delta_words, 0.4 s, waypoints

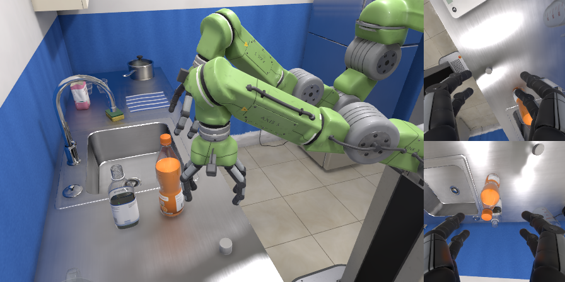R -81 377 700, -41 91 -4, 23 6 -97, 101, tips 18 -60 147, 18 57 147, -18 57 147, -18 -57 147. L 6 444 490, 0 100 0, -100 0 10, 86, tips 18 54 147, 18 -48 147, -18 -48 147, -18 48 147. Camera 1634, 0 54 84, 100 0 0

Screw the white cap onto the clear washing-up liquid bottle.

R right 8 down 46 away 7 tipnear 3 cw 2 tipleft 17 open 3t500500500i500503500m500503500r500497499 L right 2 down 66 away 33 ccw 45 close 15t500496500i500503500m500503500r500497500
